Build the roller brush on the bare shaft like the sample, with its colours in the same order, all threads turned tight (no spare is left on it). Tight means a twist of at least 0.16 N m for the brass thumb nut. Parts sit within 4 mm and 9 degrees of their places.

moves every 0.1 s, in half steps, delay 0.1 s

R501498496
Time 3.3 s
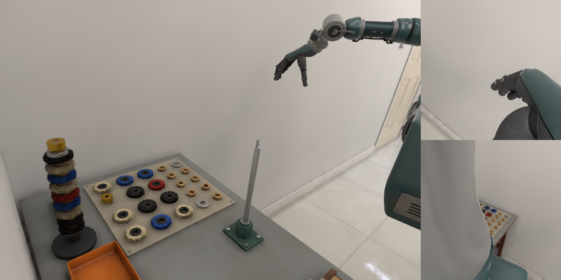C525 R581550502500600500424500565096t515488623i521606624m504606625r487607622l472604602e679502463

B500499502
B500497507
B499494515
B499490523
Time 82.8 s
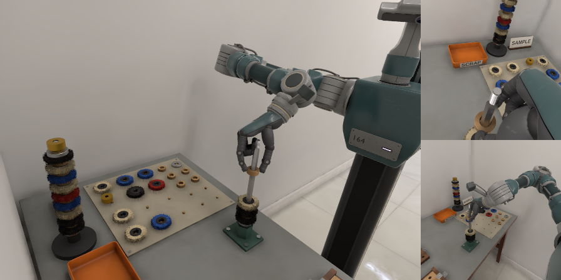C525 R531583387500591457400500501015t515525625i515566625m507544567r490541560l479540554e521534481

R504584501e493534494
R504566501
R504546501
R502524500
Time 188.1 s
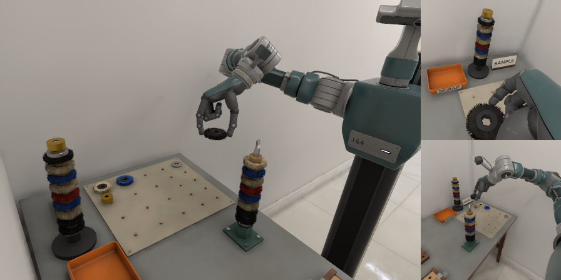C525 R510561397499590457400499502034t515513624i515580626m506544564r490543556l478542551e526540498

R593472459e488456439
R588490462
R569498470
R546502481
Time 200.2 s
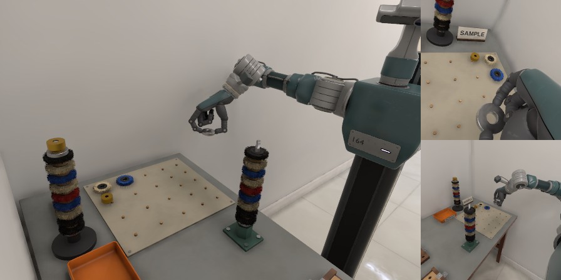C525 R505581431500597478400500501021t517522607i517571608m506545563r490543556l478542551e540550521

R550436430e451456424
R553442427
R556450425
R556466425
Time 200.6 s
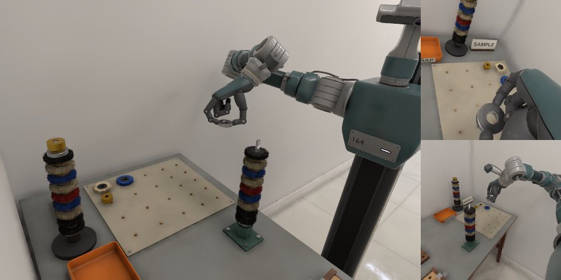C525 R515567416499598478400500501021t517522607i517571608m506545563r490543556l478542551e528541503

R552480431
R546492439e490458434
R537498450e498458450
R530500464e499472463
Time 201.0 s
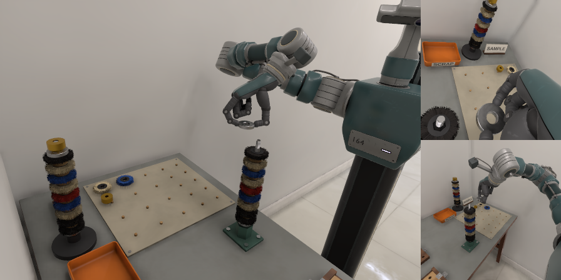C525 R527561398500598478400500501021t517522607i517571608m506545563r490543556l478542551e523532484

R520502476e500482475
R511502488e500492490
Re502498500
hold
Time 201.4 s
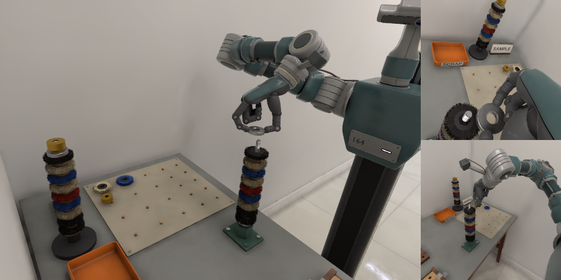C525 R532561393500598478400500501021t517522607i517571608m506545563r490543556l478542551e523527477

hold
R504498484t500513496
R505498472t500511496i502488495
R503500470t500510497i502489496
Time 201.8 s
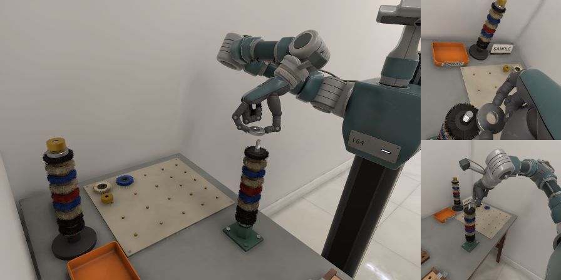C525 R532561392500597478400500501021t517522607i517571608m506545563r490543556l478542551e523527476

R504500476t500509497i502490496
R504498484t500508497
R502498490i501491497
R503502495t500507498
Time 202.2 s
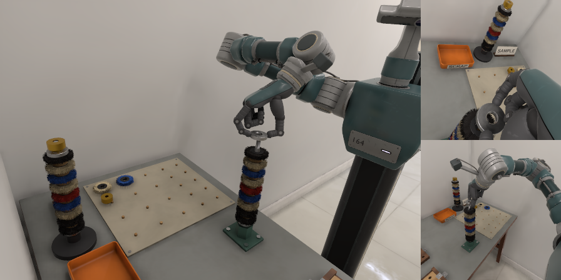C525 R532561387500598478400500501021t517522607i517571608m506545563r490543556l478542551e523526471

R504508499
R504514499i501492497
R504520501
R502522500
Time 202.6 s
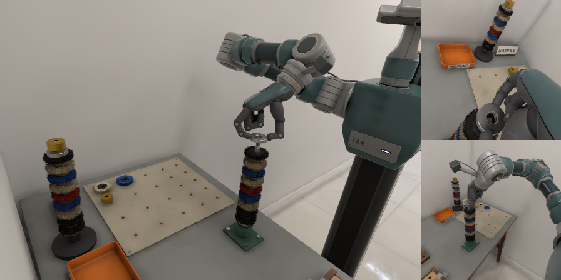C525 R532563386500598478400500501021t517522607i517571608m506545563r490543556l478542551e522526470

R502522499
R504522499
R504520501
R502512500
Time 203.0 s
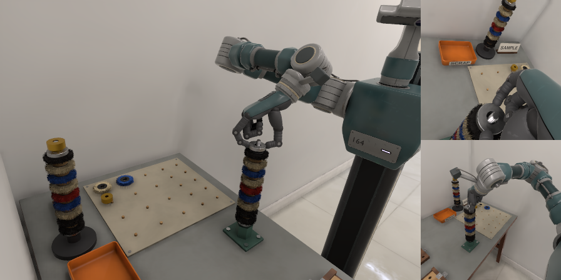C525 R532568386500598478400500501021t517522607i517571608m506545563r490543556l478542551e522529470

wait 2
Rt500503499i501496499
R502500500t500500501i500499500
Rt500499500i500501500
Rt500498500i500502500
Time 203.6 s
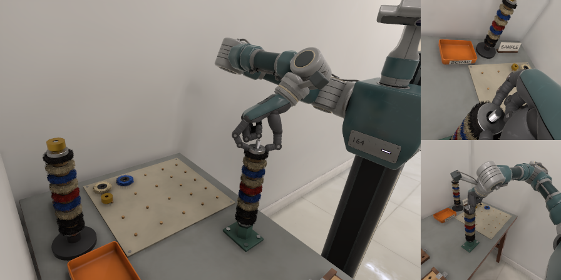C525 R532570386500597478400500501022t517521607i517571608m506545563r490543556l478542551e521530470

Rt499497500i499502500
R504500501t499497500i499503500
R502496515t497494502i499507500m500499504r500499504l500499501
R500492533t498494502i499507500m500498507r500499503l501498505
R485488550m500498507r500498507l500499504
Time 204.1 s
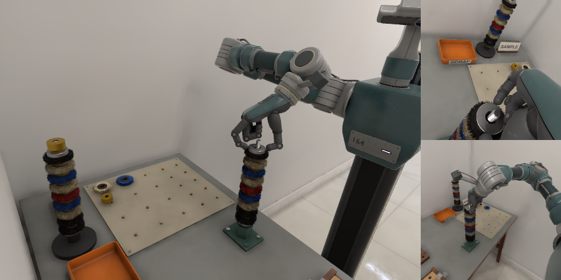C525 R532570386500598478400500501027t516518607i516574608m506545563r490543556l478542551e521530472

R468484560t501499500i500501500m500500506r500499504l500499503
R458482562t501502499i500499500m500501504r500501503l500500502
R457484557m500501503r500500502
R465488543i500499500r500500502l500500502
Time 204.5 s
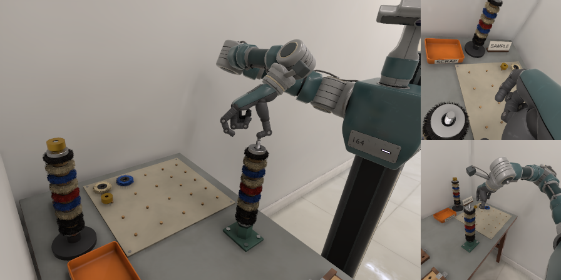C525 R525567399500597478400500501033t516514608i516580608m506543572r490541563l478540556e524533487

R477490527i500499500
R491494512r500499501l500500502
Rr500499501
Rr500499501l501500501
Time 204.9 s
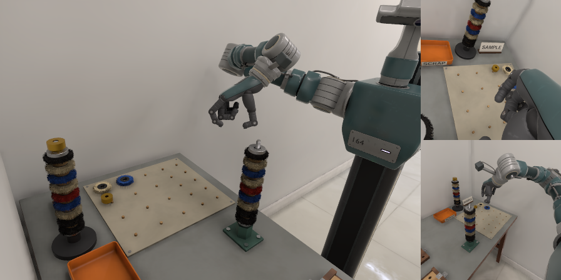C525 R519565406500597478400500501031t516515608i516579608m506544574r490541565l478540558e526536496

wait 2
Rt501499503i500503505m500500504
Rt502492512i502512514m499502521
Rt500483516i504521516m498523542
Rt497477511i505521509m500555544
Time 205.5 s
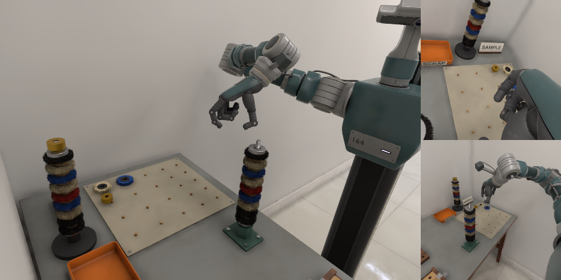C525 R519565406500598478400500501033t516514610i516581612m506543577r490540566l479540559e526536496

Rt499483504i506509503m501552527
Rt500491499i504504500m502537507
Rt500497499i503502500m501516500
hold
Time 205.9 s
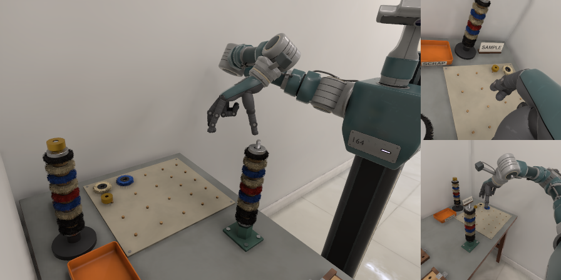C525 R519565406500598478400500501095t515490624i522604625m506595626r490540566l479540559e526536495

hold
Rt500499500
R498502500t500508501i500493501m500497499
R483510502t500514501i500487501m500491499
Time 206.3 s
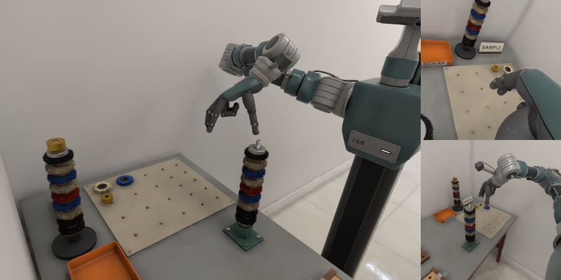C525 R519565406500597478400500501096t515488623i524605624m506606626r490540566l479540559e526536495

R465520501502498500500t500515501i500486501m500489500
R444530502504494501500t500512500i500488500m500487500e505518520
R429540503504490501500t500506500i500495500m500488500e508520527
R419546504505488503500t500505500i500496500m500494500
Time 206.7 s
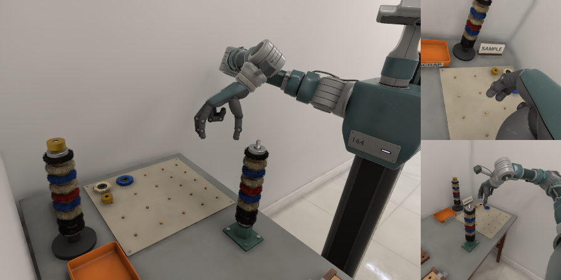C525 R509570407500598480400500498069t515506624i524588626m506591625r490540566l479540559e527538498

R414548505505486503500t500503500i500497500m500495500
R412548505508484502500t500505500i500498500m500499500
R410548504508484502500t499500500
R411548502507484504500t500502500i500499500m500499500
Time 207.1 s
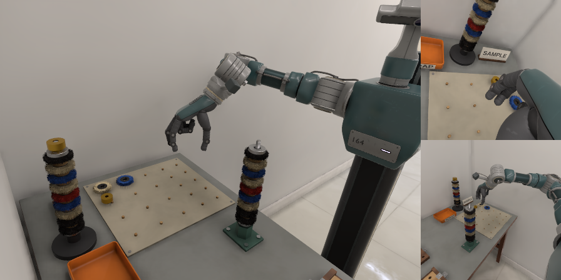C525 R492580408502599484401500488061t515510624i524585625m506586625r490540566l479540559e527543501

R413548503509482504500t500499500m500498500
R413548503509482504500
R411548502507482504500
R411548502507484504500
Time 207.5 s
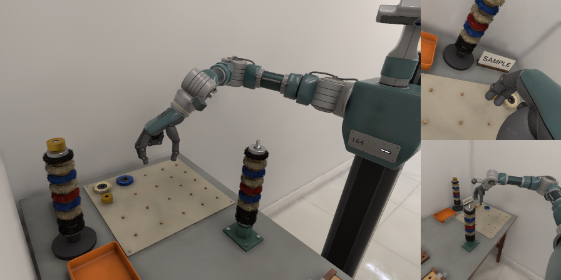C525 R472590409502600491403500475059t515510624i524584625m506584625r490540566l479540559e525546497

R413548503507484504500
R413548503505486503500e483512454
R413550503505488503500e483514446
R413550503505490503500
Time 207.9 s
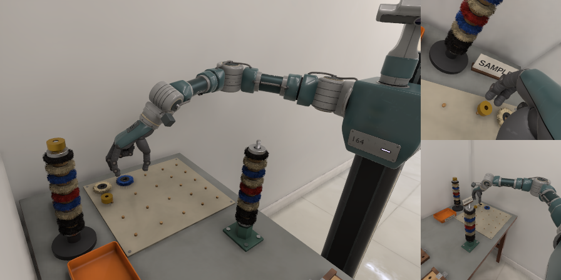C525 R450603410501600498407500463059t515510624i524584625m506584625r490540566l479540559e522549489

R419554502503494503500
R438560501
R459564500500498502500
R482554500
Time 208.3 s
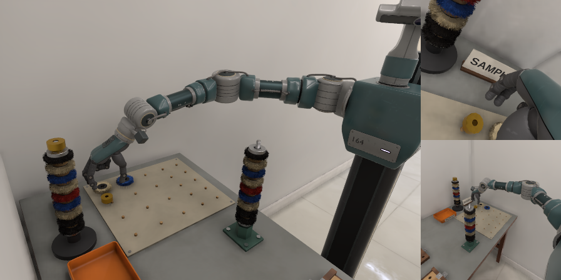C525 R435614411501600500409501459059t515510624i524584625m506584625r490540566l479540559e519555476

R496536499
R502514499
hold
hold
